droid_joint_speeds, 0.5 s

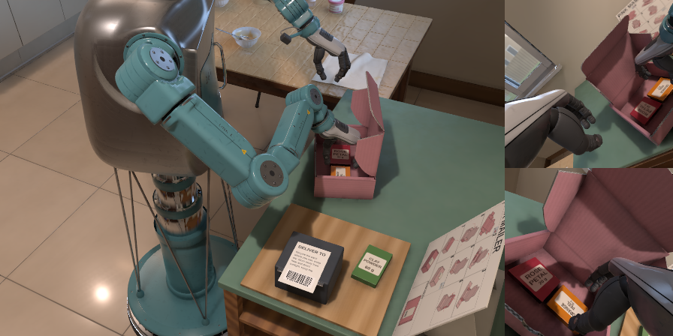R joints 52 20 -75 105 13 -87 75, 469 -36 873, 2 0 -100, 100 0 2, 58, tips 15 6 125, 21 79 126, 4 79 126. L joints 57 56 -63 136 35 -81 62, 432 185 991, 7 -1 -100, -98 18 -7, 22, tips 16 -28 124, 21 -66 125, 5 -65 125. Torso joints 345. Base. Camera 345 -1098 1780, -8 74 -66, 100 9 -2

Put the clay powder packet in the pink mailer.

[-0.11, 0.51, 0.05, 0.79, 0.04, -0.26, 0.09, 0.18, 0.000, -0.005, 0.000, 0.000, 0.015, 0.000, 0.000, 0.015, 0.000, 0.00, 0.00, 0.00, 0.00, 0.00, 0.00, 0.00, 0.77, 0.000, 0.000, 0.000, 0.000, 0.000, 0.000, 0.000, 0.000, 0.000, 0.000, 0.000, 0.000, 0.000]
